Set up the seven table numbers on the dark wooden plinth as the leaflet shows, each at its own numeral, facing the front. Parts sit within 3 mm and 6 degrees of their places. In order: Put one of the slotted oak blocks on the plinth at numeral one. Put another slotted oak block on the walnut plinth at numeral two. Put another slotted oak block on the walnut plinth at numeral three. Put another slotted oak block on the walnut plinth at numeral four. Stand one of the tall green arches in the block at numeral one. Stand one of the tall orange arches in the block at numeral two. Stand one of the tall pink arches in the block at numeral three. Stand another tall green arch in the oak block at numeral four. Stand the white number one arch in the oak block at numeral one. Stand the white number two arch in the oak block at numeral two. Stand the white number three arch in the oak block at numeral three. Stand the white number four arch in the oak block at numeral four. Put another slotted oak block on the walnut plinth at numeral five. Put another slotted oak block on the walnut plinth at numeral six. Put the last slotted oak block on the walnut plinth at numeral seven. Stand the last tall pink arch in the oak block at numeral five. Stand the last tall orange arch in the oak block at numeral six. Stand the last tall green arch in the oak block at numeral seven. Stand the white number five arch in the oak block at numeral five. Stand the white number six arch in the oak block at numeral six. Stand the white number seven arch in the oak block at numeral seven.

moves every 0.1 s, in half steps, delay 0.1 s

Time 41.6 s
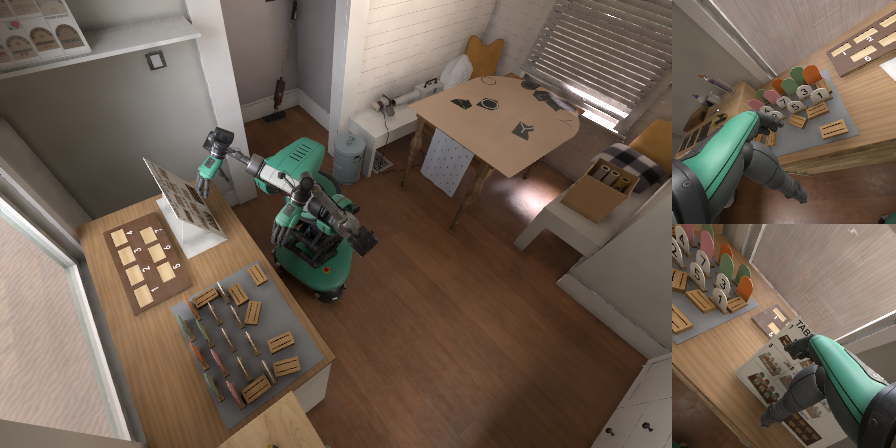C552 R395740484500600500439500421096t515488623i521606624m504606625r487607622l472604602e377746559 L473736429500600501561500579096t515512623i521394624m504394625r487393622l472396602e547746428

hold
R501496502 L501496502
R502488503e498494494 L502488503e502490503
R502478503498500501500e497488492 L503478505498500501500e503480505
R503468505e501476497 L503468505e506470506
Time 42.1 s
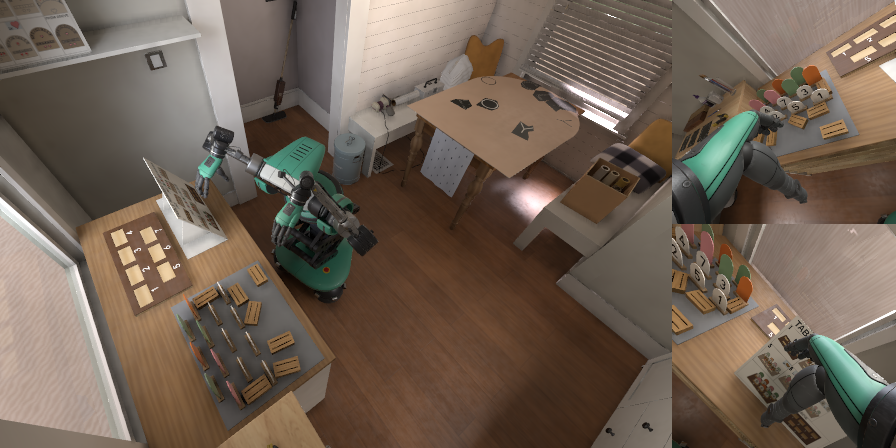C552 R396738484500600500439499421096t515488623i521606624m504606625r487607622l472604602e377745558 L473734429500600501561500579096t515512623i521394624m504394625r487393622l472396602e547746428

R503464505e503468501 L503464505e503464505
R504456502e504460502 L502456503e502460506
R503452501e507456500 L501452502e499458506
R501448502e507456500 L500448500e496456505
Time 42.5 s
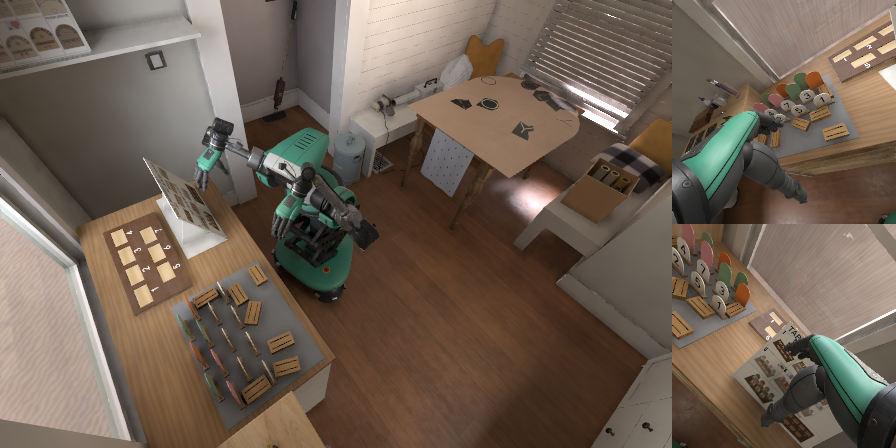C552 R396729485499600499439499421096t515488623i521606624m504606625r487607622l472604602e377738558 L474725430499600500561501579096t515512623i521394624m504394625r487393622l472396602e547738430

R500450500498500501500e508454504 L500450500498500501500e497456507
R500456500e508456509 L501456502e503458508
R500462500e506460508 L501462502e504462507
R500460500e507458507 L500460500e503458508
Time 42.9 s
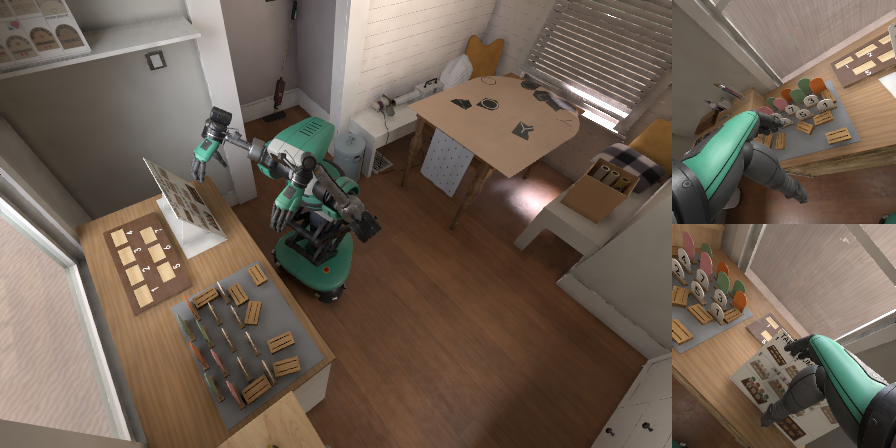C552 R396719485499600498439498421096t515488623i521606624m504606625r487607622l472604602e379728559 L474714430498600499561501579096t515512623i521394624m504394625r487393622l472396602e547728431

R500460500e508456509 L500460500e504458509
R500464500e507460507 L502462499e503462508
R500460500e508460504 L500460500e500462507
R500460500e509458506 L500460500e501460509
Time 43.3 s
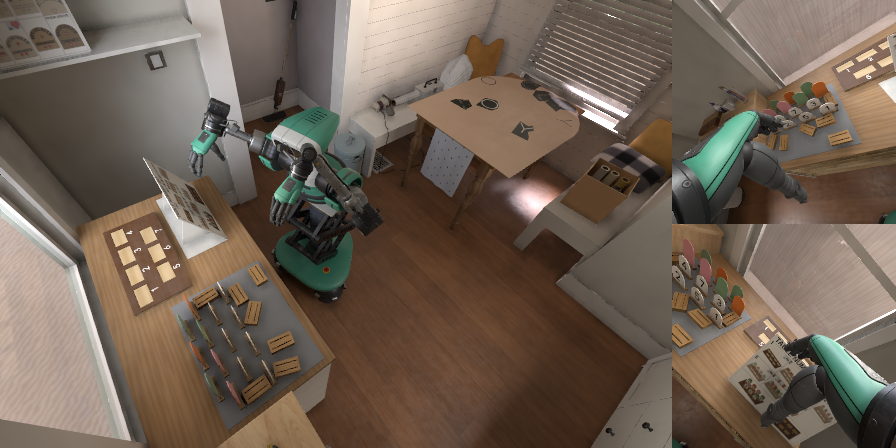C552 R396711485499600499439498421096t515488623i521606624m504606625r487607622l472604602e381719560 L474707430499600500561501579096t515512623i521394624m504394625r487393622l472396602e548719433

R500462500e507460507 L500462500e503462508
R500462500e507460507 L500464500e503462508
R500462500e507460507 L500464500e503462508
R500466500e506462506 L500464500e500462507
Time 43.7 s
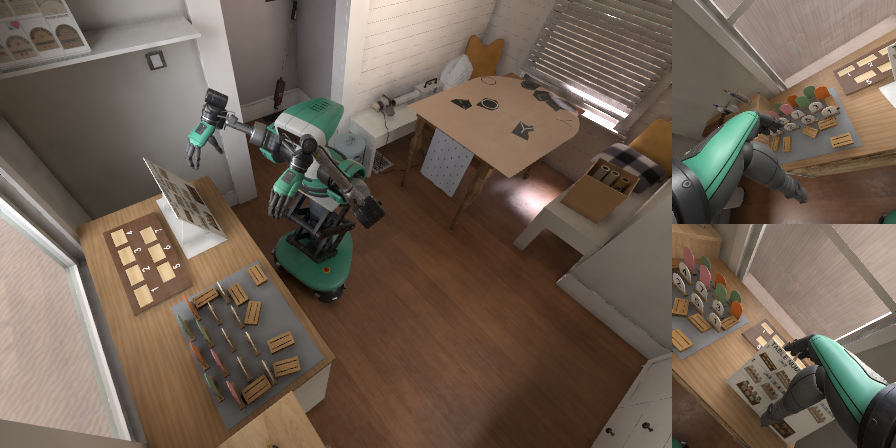C552 R396701485499600499439498421096t515488623i521606624m504606625r487607622l472604602e383710562 L474697430498600500561501579096t515512623i521394624m504394625r487393622l472396602e548711435

R500460500e508460504 L499458498e498460508
R500460500e507460503 L499460498e497462507
R500460500e507460503 L500460500e497462507
R499462498e508458504 L500462500e501460509
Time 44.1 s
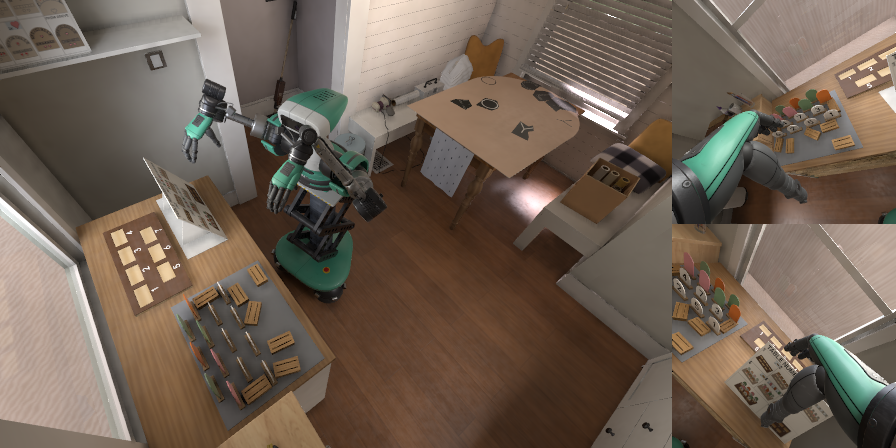C552 R396693485499600499439498421096t515488623i521606624m504606625r487607622l472604602e384701563 L474689430498600500561501579096t515512623i521394624m504394625r487393622l472396602e548702436

R499466498502500499500e508462504 L500466500e500464507
R500466500e507464503 L500468500502500499500e498468504
R500460500e507462503 L499460498e496462505
R499460498e505460504 L499458498e497460507
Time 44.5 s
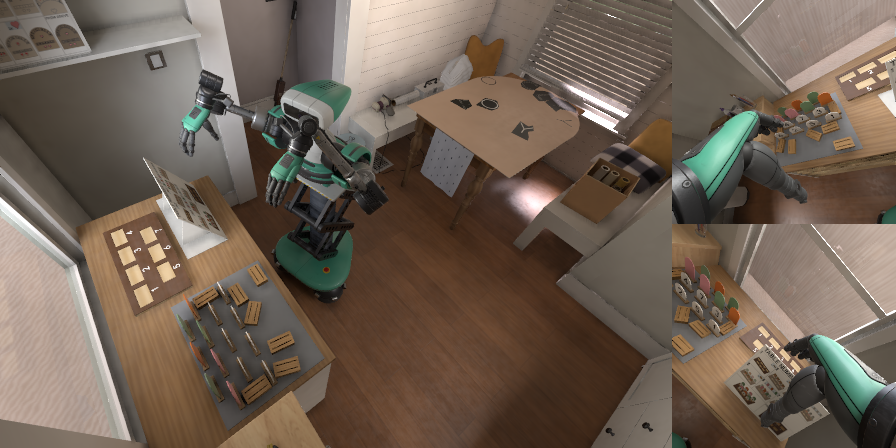C552 R396685484499600500439499421096t515488623i521606624m504606625r487607622l472604602e386693563 L474681430499600501561500579096t515512623i521394624m504394625r487393622l472396602e548695438

R499460498e507458503 L500458500e497462507
R500462500e507462503 L500462500e496464505
R500466500e504466502 L499466498e495468503
R499462498e506462501 L499462498e493466504
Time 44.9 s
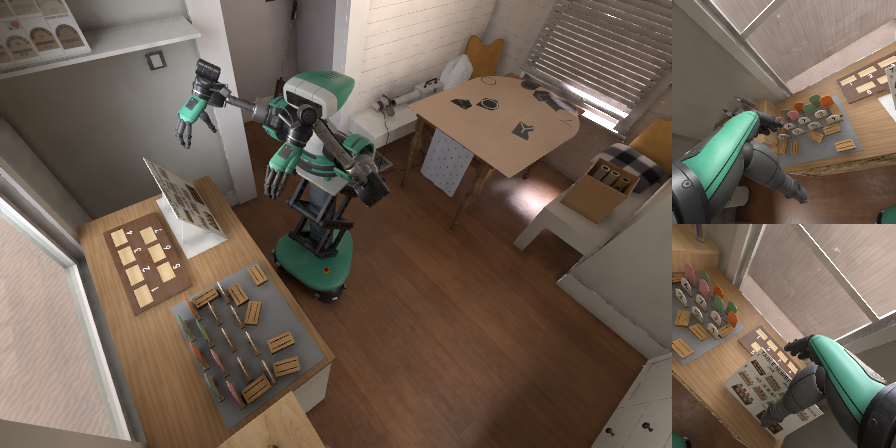C552 R396676484499600499439499421096t515488623i521606624m504606625r487607622l472604602e387684564 L473672430499600501561500579096t515512623i521394624m504394625r487393622l472396602e547686439

R499462498e506462501 L499462498e493466504
R499468498e503468501 L499468498499500498500e494470502
R499472498e501468502 L500472500e501470502
R500478500e499474503 L500480500500500500500e503476501
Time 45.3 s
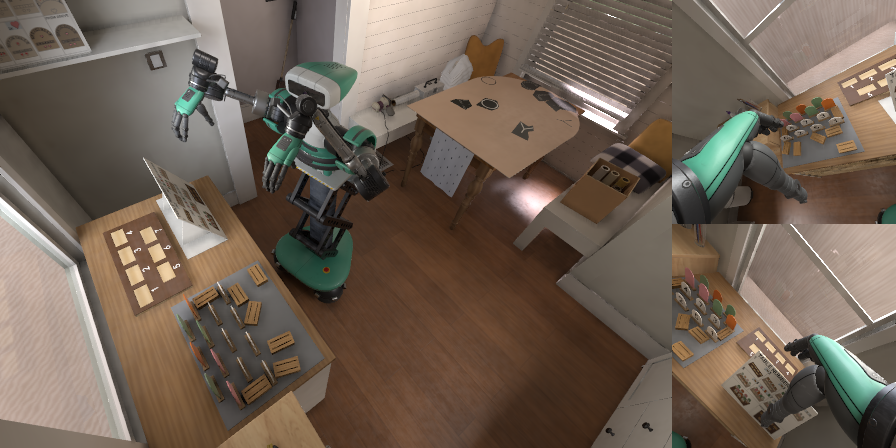C552 R396670484499600500439499421096t515488623i521606624m504606625r487607622l472604602e388676564 L473665429499600500561500579096t515512623i521394624m504394625r487393622l472396602e546679439

R500488500 L499488498e500488500
L499496498e500498500
R499500498502500499500 L499500498e498498501
hold
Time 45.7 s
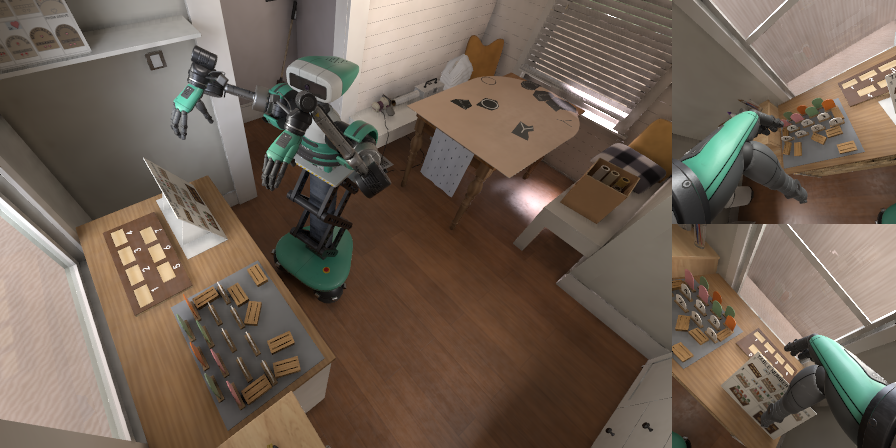C552 R396667484499600500439499421096t515488623i521606624m504606625r487607622l472604602e388673565 L473663429499600501561500579096t515512623i521394624m504394625r487393622l472396602e546676440

hold
hold
hold
Ri499500500m500491500r500498500
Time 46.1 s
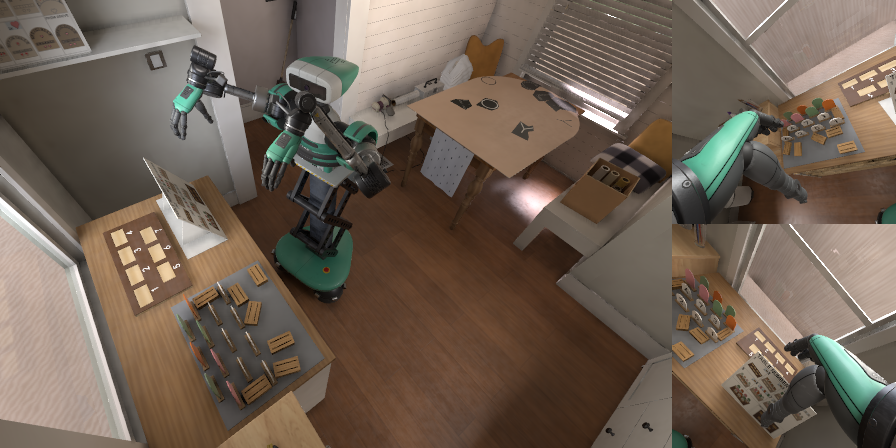C552 R395667483500600500439500421096t515488623i521606624m504606625r487607622l472604602e388673564 L473663429499600501561500579096t515512623i521394624m504394625r487393622l472396602e546676440

Ri497500500m500470494r500475500l501490505
Ri495500500m501447474r501445484l504460505
Ri495500500m502449453r502440459l507438484
Rm502469457r503461446l506447457
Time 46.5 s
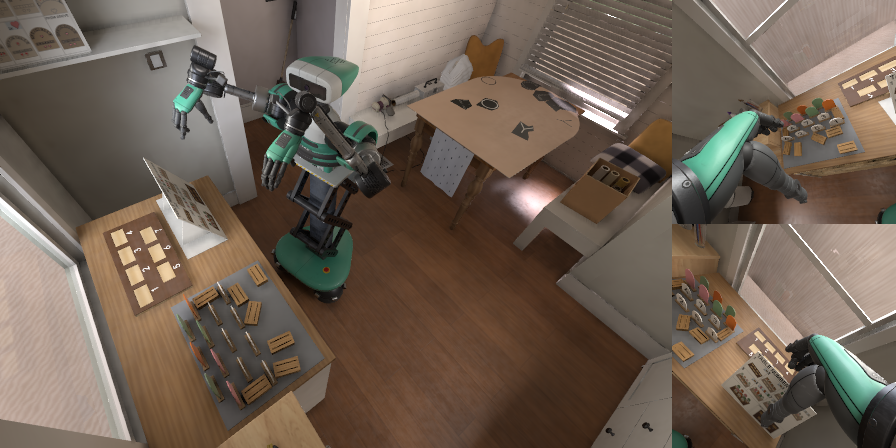C552 R395667483500600500439500421081t515488623i517605624m505563610r488565615l474578610e388673564 L473663429499600501561500579096t515512623i521394624m504394625r487393622l472396602e546676440

Rr501487461l503474456
Rr501499483l500497472
Rm500500497r500500496l500501493
Rm500500499l501500498
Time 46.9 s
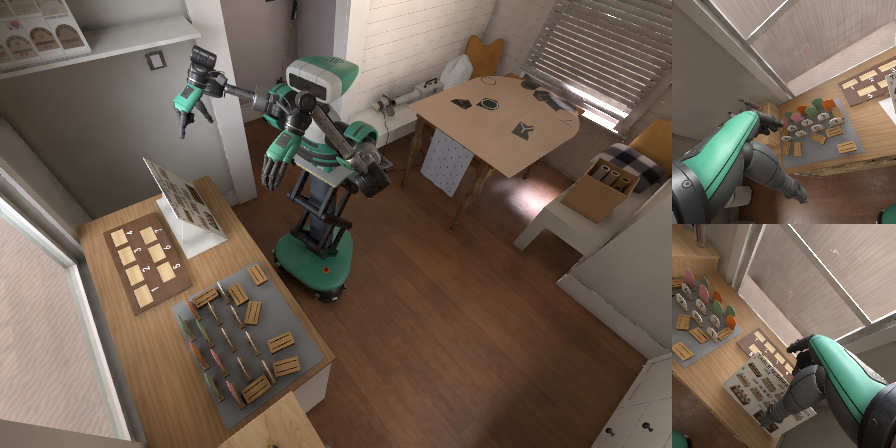C552 R396667484500600500439500421072t515488623i515605624m506543575r490540567l478538562e388673564 L473663429499600500561500579096t515512623i521394624m504394625r487393622l472396602e546676440

Rr500500499l501500498
hold
B500500503
B502500510
B503500518
B505500527
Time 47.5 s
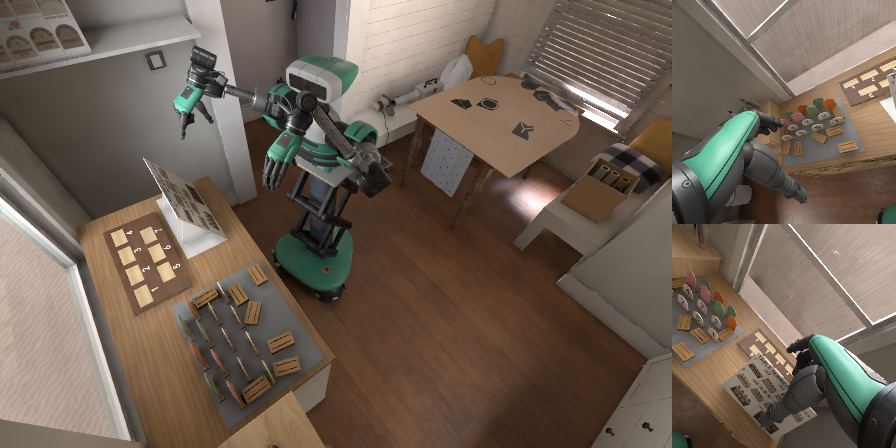C552 R396667482500600500440500420072t515488623i515605624m506544575r490540566l479539560e388673562 L474662429499600500560500580096t515512623i521394624m504394625r487393622l472396602e548676440

B506500535
B508501543
B509501551
B510501558
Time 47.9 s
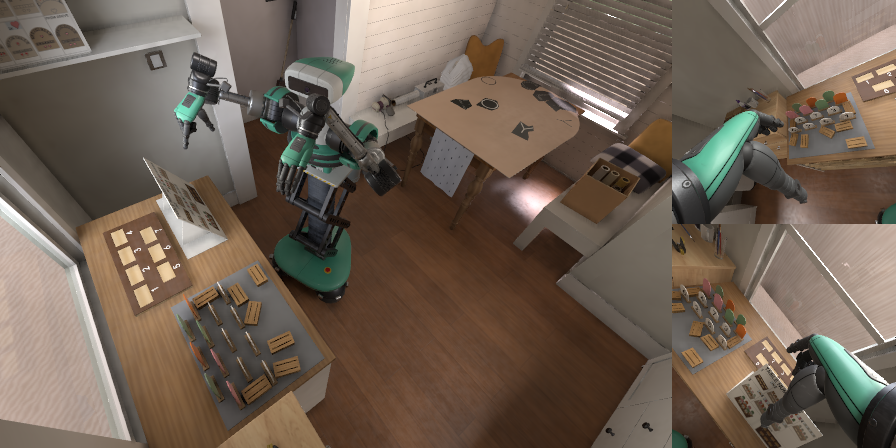C552 R402667469500600500448500414072t515488623i515605624m506544575r490540566l479539560e386673548 L485663424499600500551500586096t515512623i521394624m504394625r487393622l472396602e557676443

B510501564
B511501569
B513501573
B514501576
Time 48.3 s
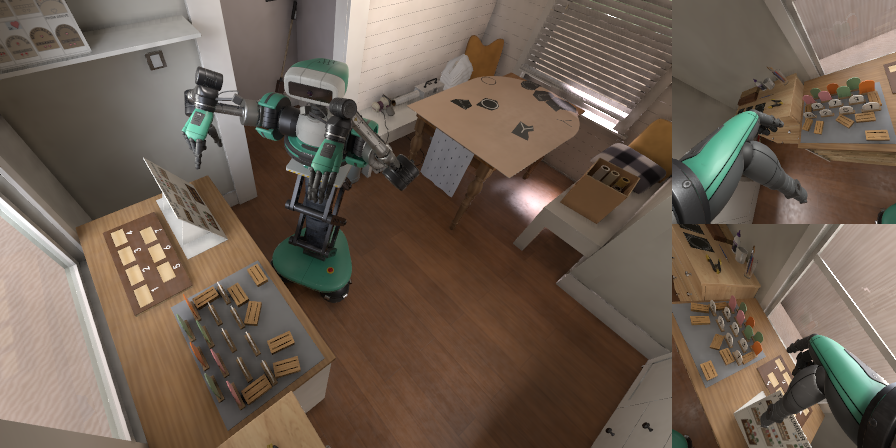C552 R416667447500600500466500406072t515488623i515605624m506544575r490540566l479539560e385673522 L507663419499600500534500594096t515512623i521394624m504394625r487393622l472396602e573676451

B513501579
B513502581
B514502582
B514501581
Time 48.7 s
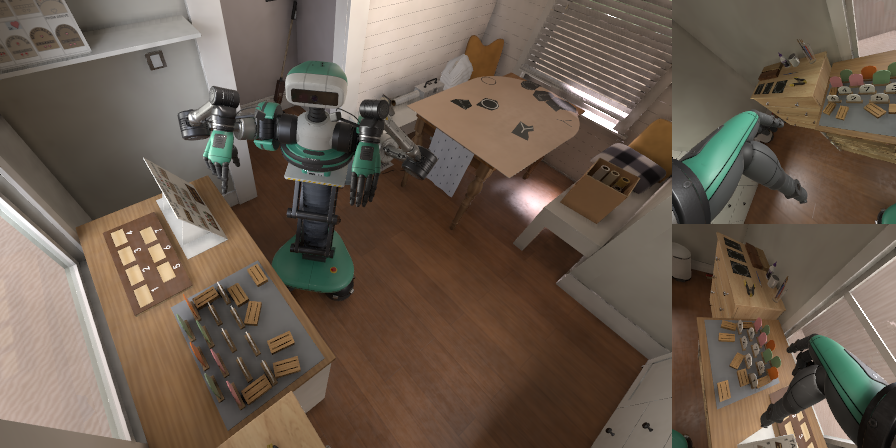C552 R439667424500600500489500401072t515488623i515605624m506544575r490540566l479539560e392673489 L534663418499600500511500599096t515512623i521394624m504394625r487393622l472396602e591676466

B514501580
B513501577
B512501574
B512501570
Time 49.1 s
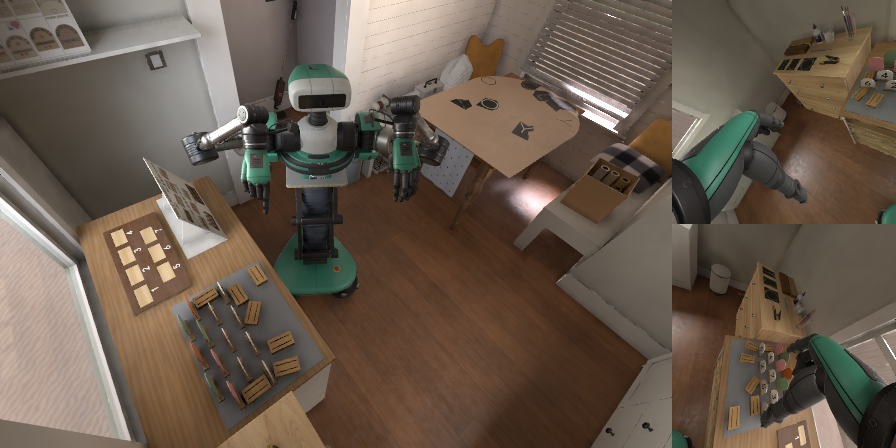C552 R468667407500600500513500401072t515488623i515605624m506544575r490540566l479539560e406673459 L561663424499600500486500599096t515512623i521394624m504394625r487393622l472396602e605676484

B511501564
B510501558
B509501552
B508501545
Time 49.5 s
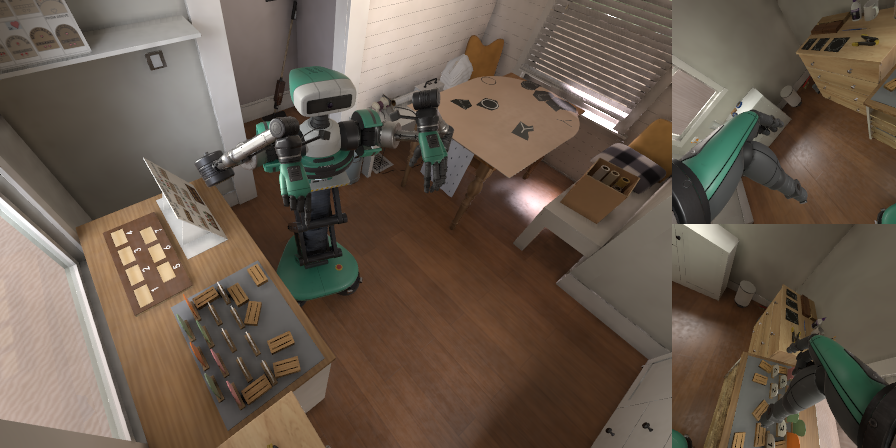C552 R494667399500600500533500405072t515488623i515605624m506544575r490540566l479539560e423673437 L582663434499600500467500594096t515512623i521394624m504394625r487393622l472396602e613676502

B506500537
B505500528
B503500519
B502500511
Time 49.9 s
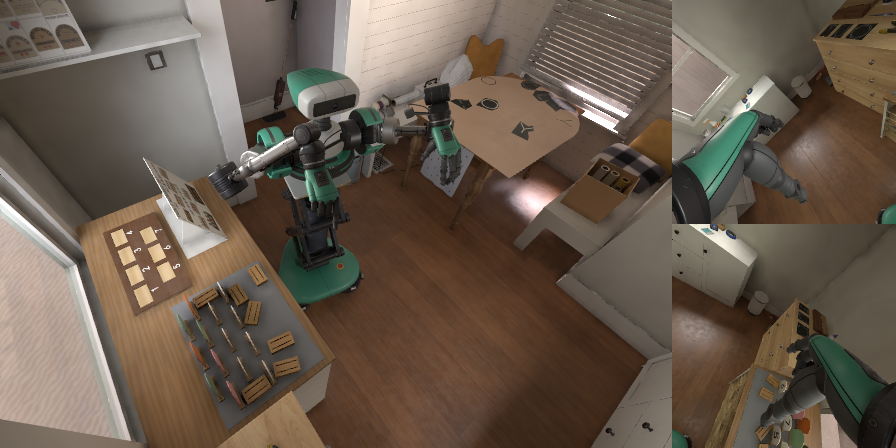C552 R510667397500600500543500410072t515488623i515605624m506544575r490540566l479539560e434673426 L593663442499600500456500590096t515512623i521394624m504394625r487393622l472396602e616676512

hold
hold
hold
hold
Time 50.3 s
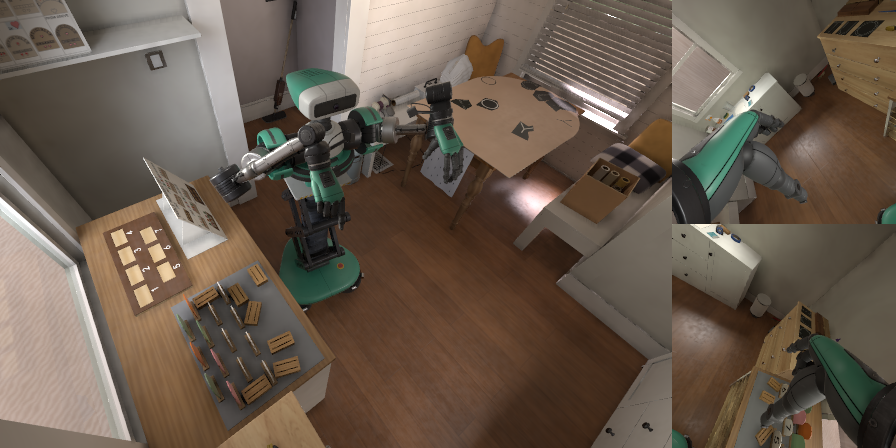C552 R512667396500600500545500411072t515488623i515605624m506544575r490540566l479539560e436673425 L595663443499600500454500589096t515512623i521394624m504394625r487393622l472396602e616676514

hold
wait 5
E497503
E480518
E450544
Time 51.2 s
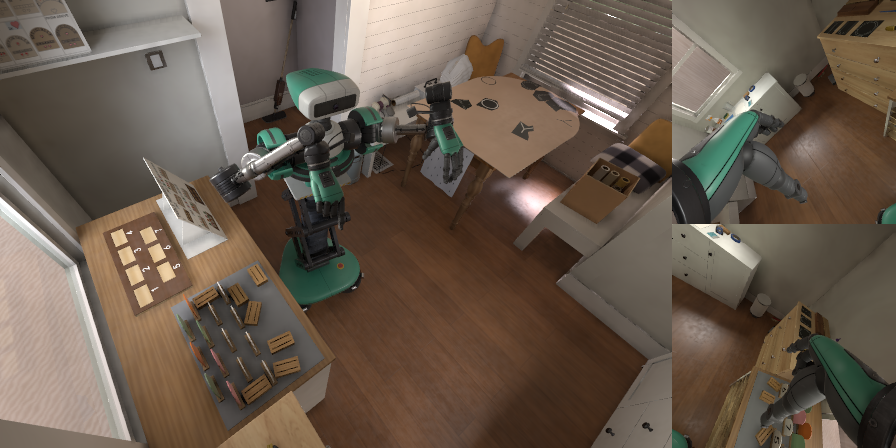C552 R512667397500600500545500411072t515488623i515605624m506544575r490540566l479539560e436673425 L595662443499600500455500589096t515512623i521394624m504394625r487393622l472396602e616676514

E416574
E389599
E376611
E379609
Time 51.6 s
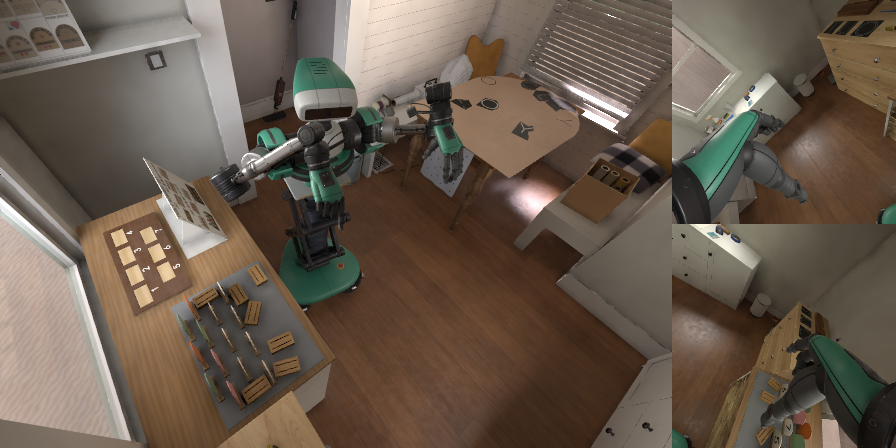C552 R512667397500600500545500411072t515488623i515605624m506544575r490540566l479539560e436673425 L595662443499600500455500589096t515512623i521394624m504394625r487393622l472396602e616676514

E397591
E430562
hold
hold
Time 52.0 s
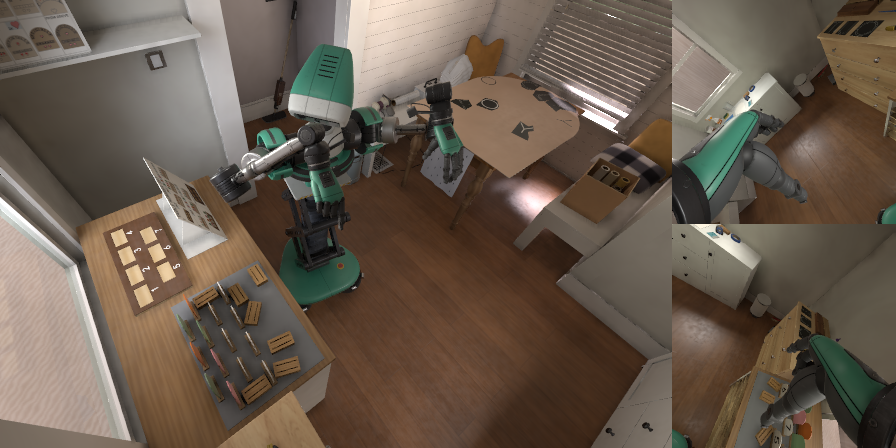C552 R512667396500600500545500411072t515488623i515605624m506544575r490540566l479539560e436673425 L595663443499600500455500589096t515512623i521394624m504394625r487393622l472396602e616676514

hold
hold
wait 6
R499502498501502498500
R499508496505506495500
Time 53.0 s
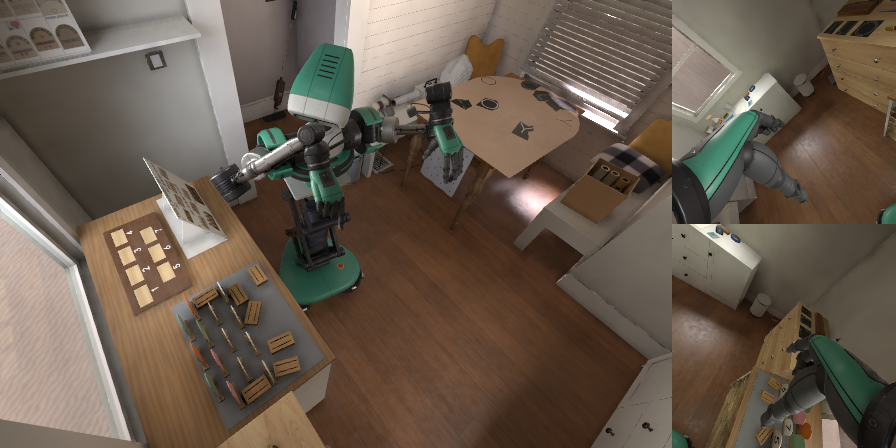C552 R512667397500600500545500411072t515488623i515605624m506544575r490540566l479539560e436673425 L595662443499600500455500589096t515512623i521394624m504394625r487393622l472396602e616676514

R500514492508510492500
R501520487513514488500
R500526484517520485500e485512500
R497532480522524481500e480512502
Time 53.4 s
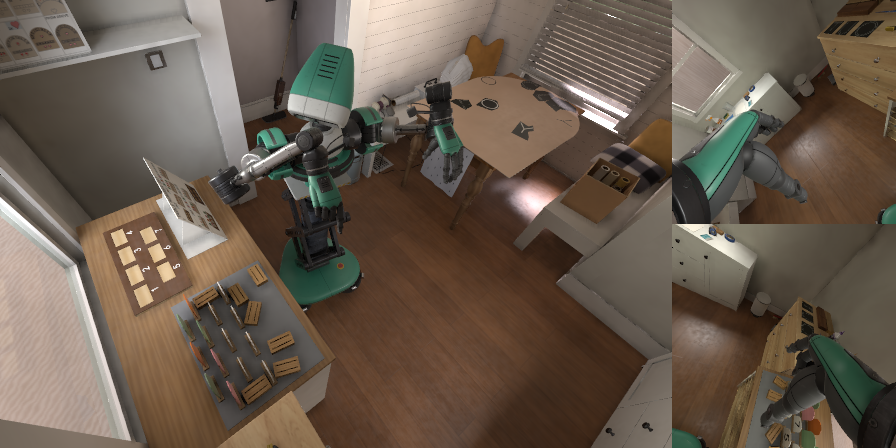C552 R513670395506600506539503408072t515488623i515605624m506544575r490540566l479539560e435675424 L595662443499600500455500589096t515512623i521394624m504394625r487393622l472396602e616676514

R496536478525528478500e477520500
R495542474529534477500e477522500
R492548471532540474500
R491552467536546471500
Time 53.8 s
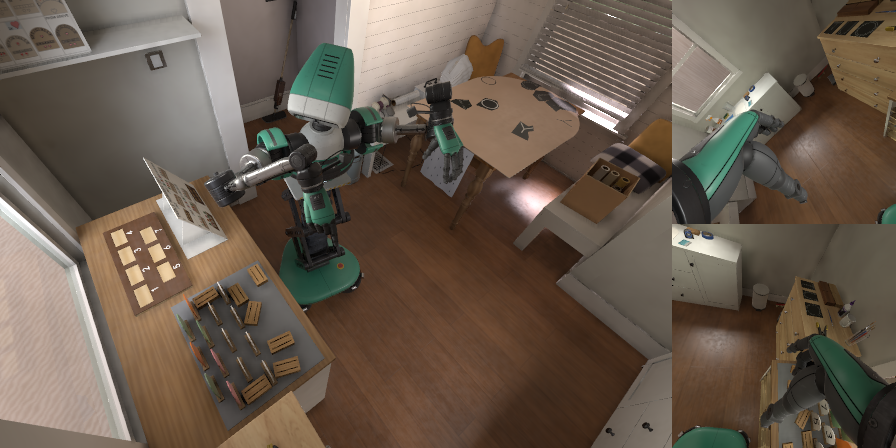C552 R513678391525595521520516403072t515488623i515605624m506544575r490540566l479539560e430679424 L595662443499600500455500589096t515512623i521394624m504394625r487393622l472396602e616676514

R488558466539552470500e466534505
R484562465544556471500e461528511
R477564463548562470500e460530513
R472568460552568471500e459536516
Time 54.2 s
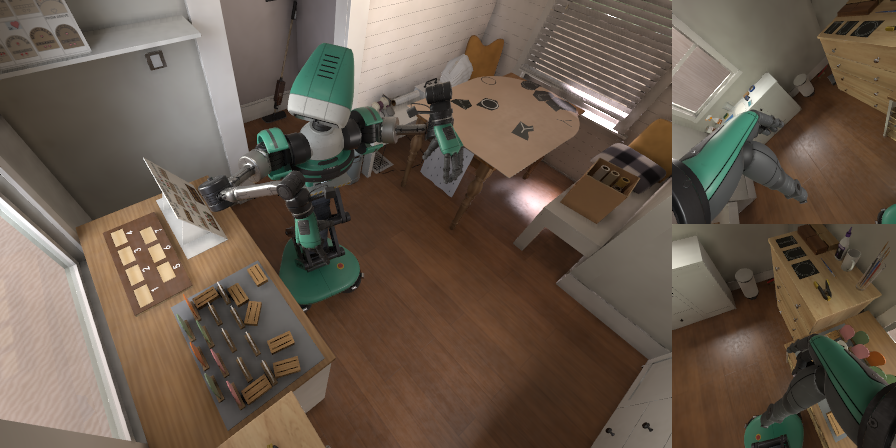C552 R511690384555578531489543410072t515488623i515605624m506544575r490540566l479539560e423686425 L595663443499600500455500589096t515512623i521394624m504394625r487393622l472396602e616676514

R466574460555572472500e459534518
R458578460556576472500e457530523
R450582462561580473500
R442586464563584474500
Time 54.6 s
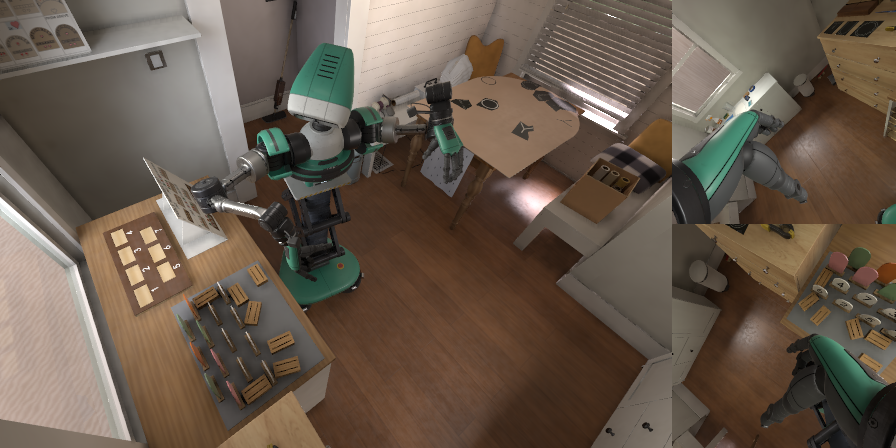C552 R505705374584551519464579450072t515488623i515605624m506544575r490540566l479539560e414693429 L595662443499600500455500589096t515512623i521394624m504394625r487393622l472396602e616676514

R432590465566588477500
R425592469567590479500
R417594478569594479500
R409596486569596481500
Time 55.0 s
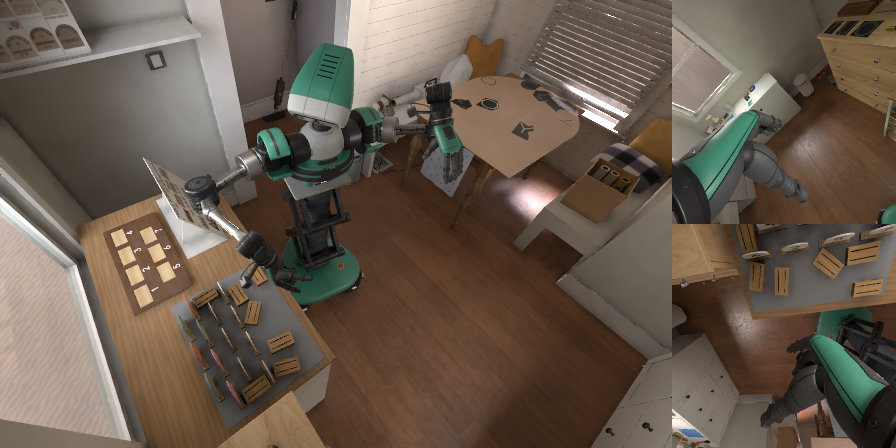C552 R491724365592533479470594518072t515488623i515605624m506544575r490540566l479539560e404699437 L595663443499600500455500589096t515512623i521394624m504394625r487393622l472396602e616676514

R403596494569596481500
R399592502569596480500
R395590511570594482500
R393584520568594483500
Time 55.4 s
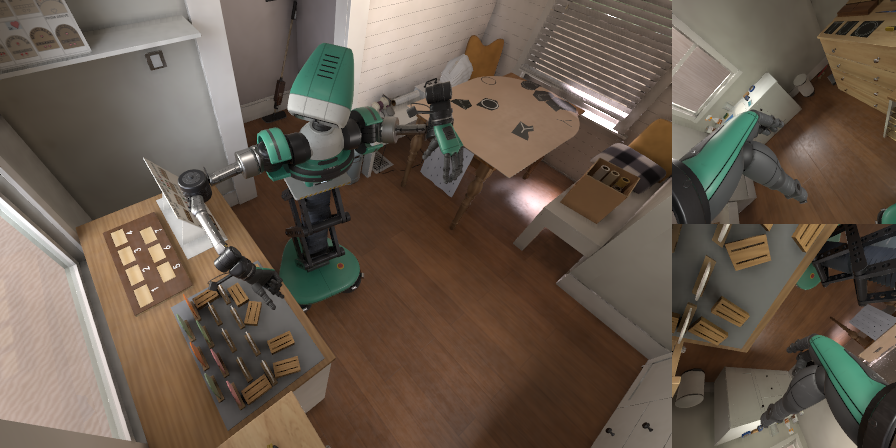C552 R469745362565543438519570569072t515488623i515605624m506544575r490540566l479539560e395701447 L595662443499600500455500589096t515512623i521394624m504394625r487393622l472396602e616676514

R394578528566594484500
R395572534562592483500
R398564537558590484500
R402556542554588485500
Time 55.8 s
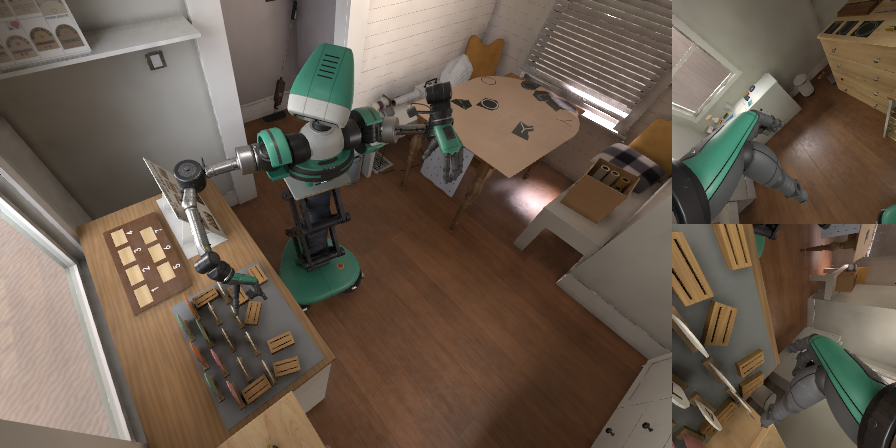C552 R444764367525571434575529559072t515488623i515605624m506544575r490540566l479539560e389699457 L595663443499600500455500589096t515512623i521394624m504394625r487393622l472396602e616676514

R407548545550586484500e481488545
R413540545545582483500
R418532542541576484500
R423526543537572485500
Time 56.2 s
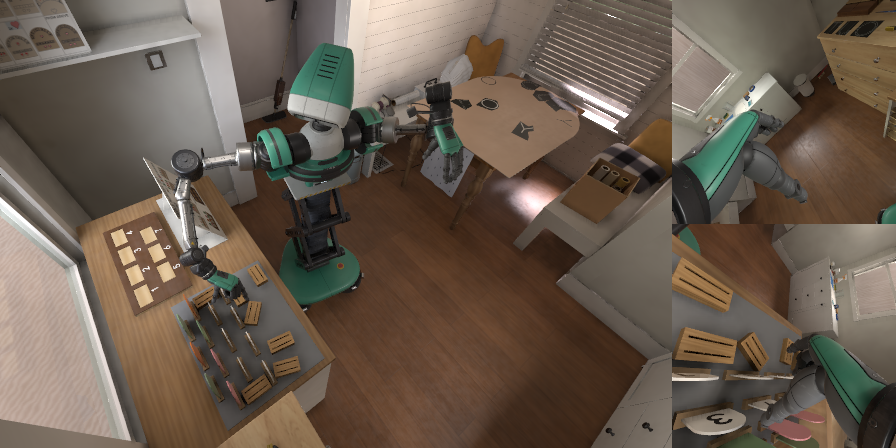C552 R423776378499591458600503506072t515488623i515605624m506544575r490540566l479539560e385696467 L595663443499600500455500589096t515512623i521394624m504394625r487393622l472396602e616676514

R430520538532566487500
R437516536526560489500
R445512532522554490500
R452508528518548491500
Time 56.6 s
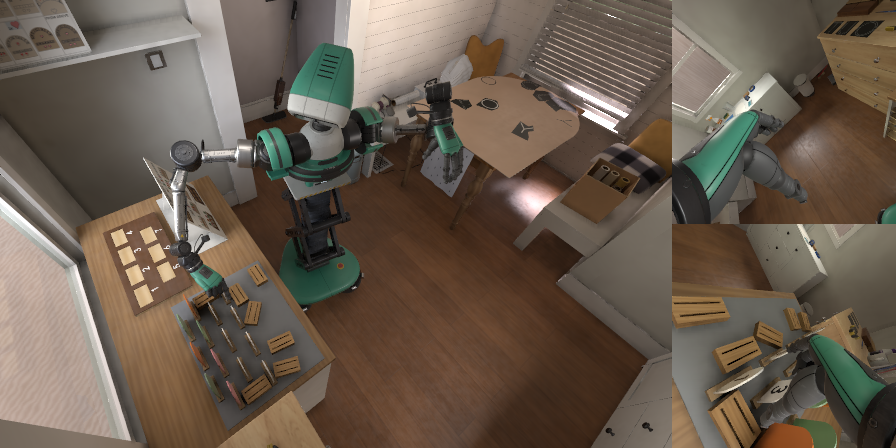C552 R407781387495599484590497456072t515488623i515605624m506544575r490540566l479539560e383691474 L595662443499600500455500589096t515512623i521394624m504394625r487393622l472396602e616676514

R457506523516542491500e498490521
R466504518513534494500
R473502514509524495500
R482500511505516496500
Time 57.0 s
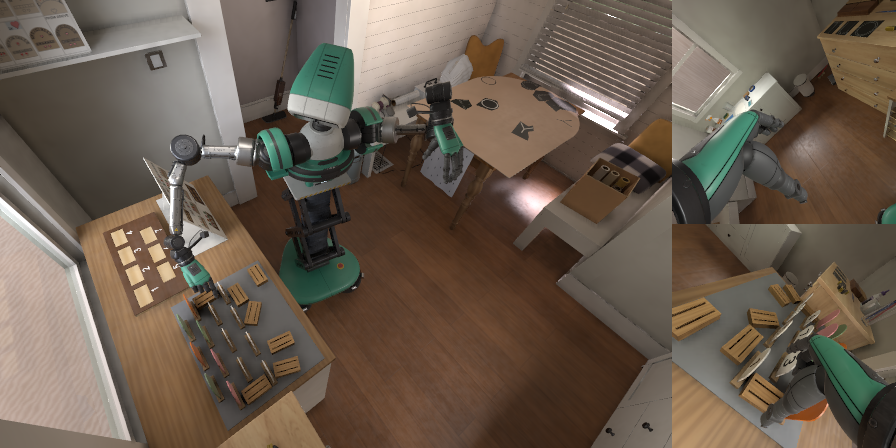C552 R398783393499600497571499429072t515488623i515605624m506544575r490540566l479539560e383688478 L595663443499600500455500589096t515512623i521394624m504394625r487393622l472396602e616676514

R490500507502510499500
R497500503
hold
hold
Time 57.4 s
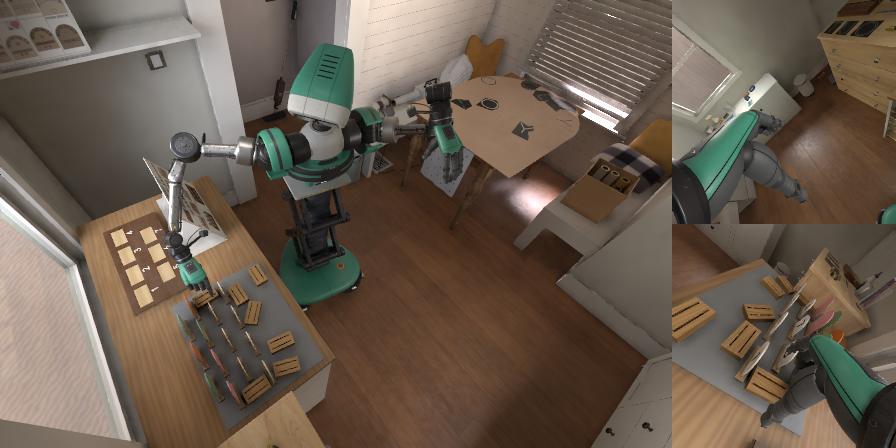C552 R395783395500600500564500423072t515488623i515605624m506544575r490540566l479539560e383687479 L595662443499600500455500589096t515512623i521394624m504394625r487393622l472396602e616676514

hold
hold
hold
R502498499
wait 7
R500514500t500501500i500495501 L510500514e507498519
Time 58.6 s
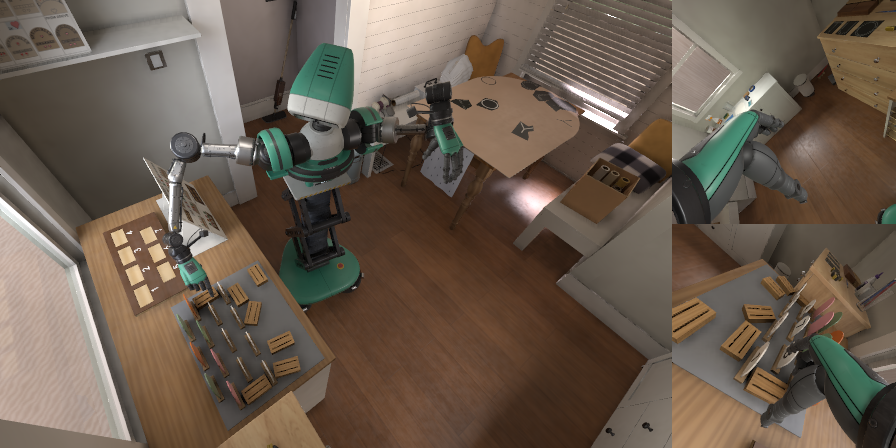C552 R395783395500600500565500424072t515488623i515605624m506544575r490540566l479539560e383687479 L595662443499600500455500589096t515512623i521394624m504394625r487393622l472396602e616676514

R500530500502500499500t500506502i500488502 L521500529e513494540
R501544502t500511501i500483501 L532500549e518494564
R501548502t500515501 L543500563e520498578
R498538501i500495500 L552498573e517498589
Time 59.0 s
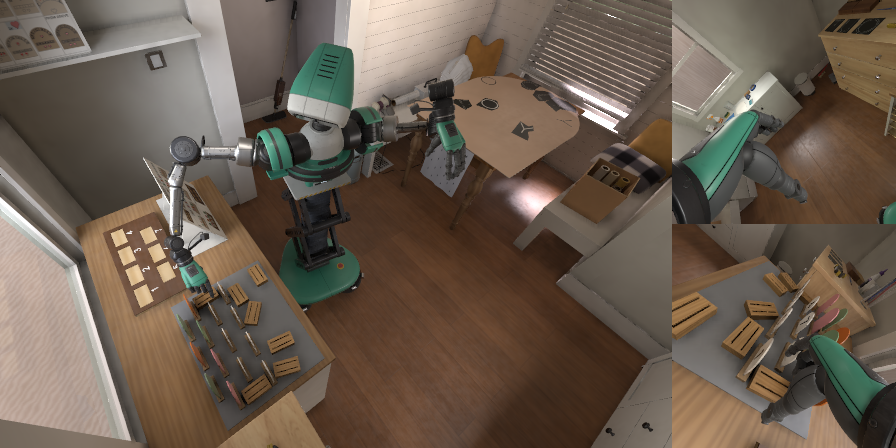C552 R395789395500600501565500424061t515493624i515594625m506544575r490540566l479539560e383690476 L599663449500600500455500589096t515512623i521394624m504394625r487393622l472396602e619675522

R500524500t500501500i500498500 L555498578e513504590
R501514502t500510501i501486500m500500498r500500499l500501498 L556500582
Rt500503500i500499500m500500499r499500500l500500499 L556500580
R500500500t500510500i500492500r500500499l500500499 L555500578
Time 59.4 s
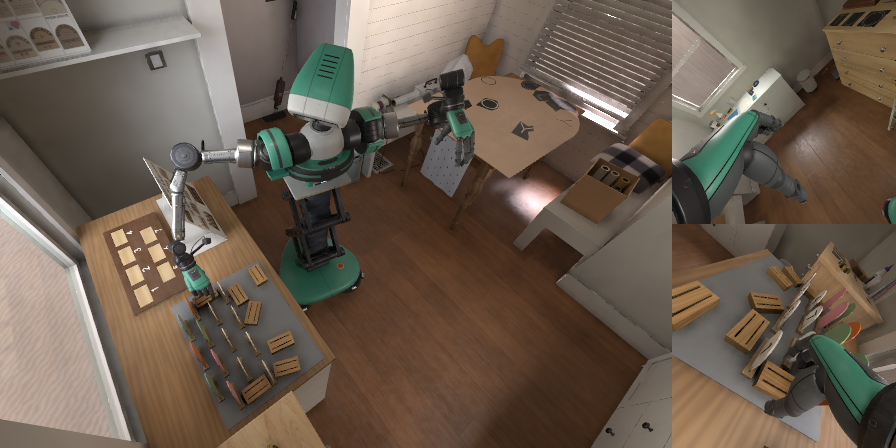C552 R395795395500600501565500424046t515503625i515585625m506544574r490540566l479539560e383693474 L610662466500600499455501589096t515512623i521394624m504394625r487393622l472396602e622677541

Rt500499499i499507500m500500501r500500501l500500501 L555500576502500501500
L549500569
L540500560
L528498542
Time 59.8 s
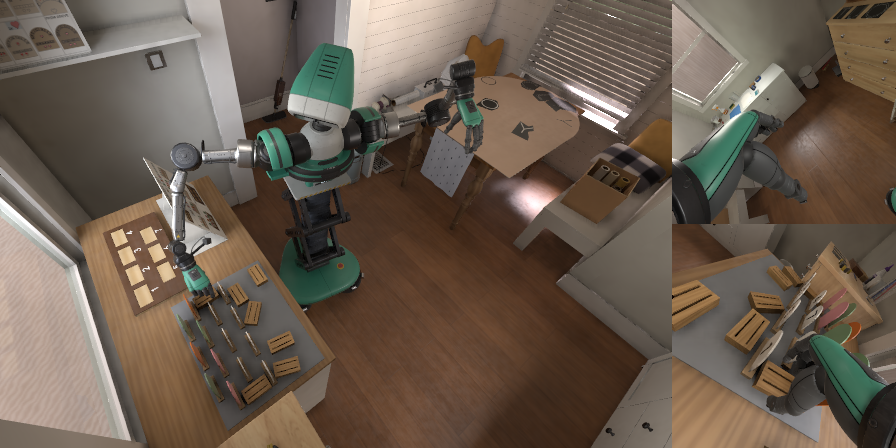C552 R395795395500600501565500424041t515508625i515585626m506544574r490540566l479539560e383693474 L622663482499600499455500589096t515512623i521394624m504394625r487393622l472396602e623683552

L518498526
L510500512
hold
hold
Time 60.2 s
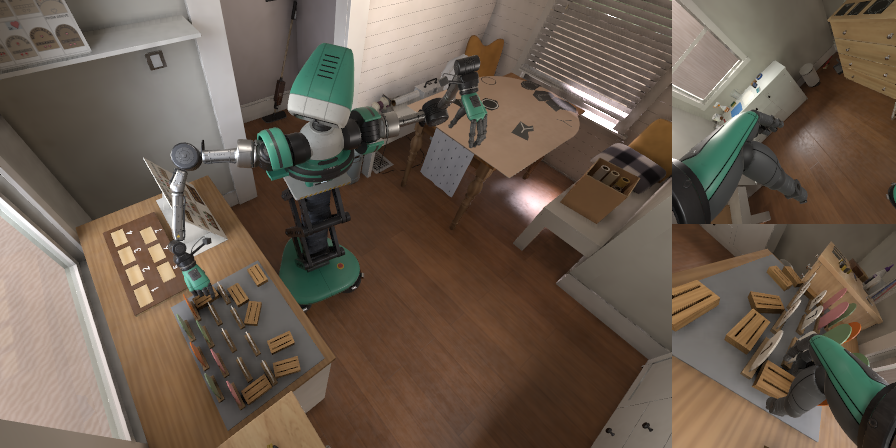C552 R395795395500600501565500424043t515507624i515587625m506544574r490540566l478539560e383693474 L627663489499600500455500589096t515512623i521394624m504394625r487393622l472396602e623685556

hold
R503514495
R506530490500498500500
R504536491
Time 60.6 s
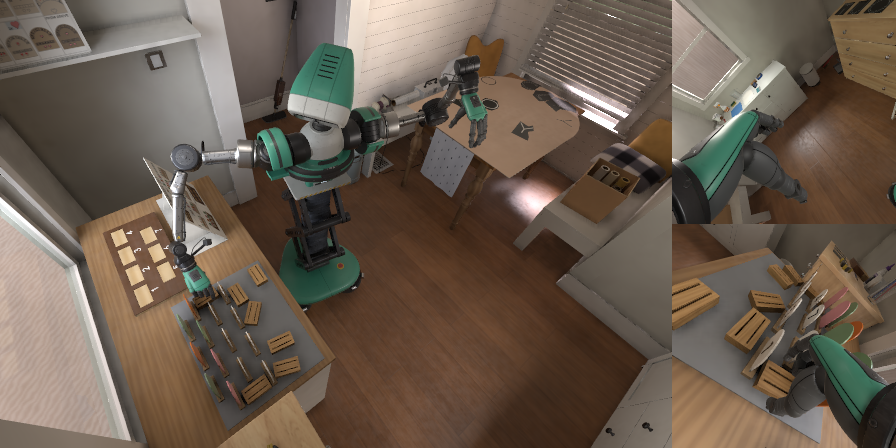C552 R396798394500600501565500424043t515507624i515587625m506544574r490540566l478539560e383694473 L627663489499600500455500589096t515512623i521394624m504394625r487393622l472396602e623685556

R502534493
R501526498
R500514500
R499506502
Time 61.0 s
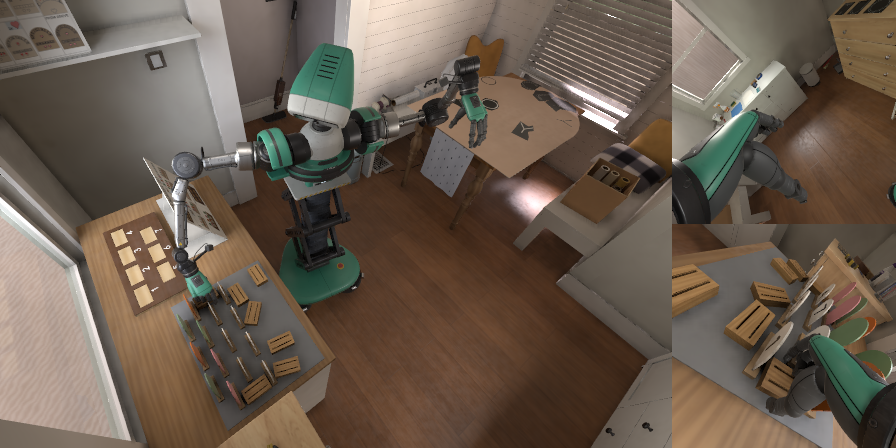C552 R396804393500600501565500424043t515507624i515587625m506544574r490540566l478539560e384698469 L627663488499600500455500589096t515512623i521394624m504394625r487393622l472396602e623685556

hold
hold
Rt500503500i500498500
Rt500509500i500492500
Rt500512500i500488500
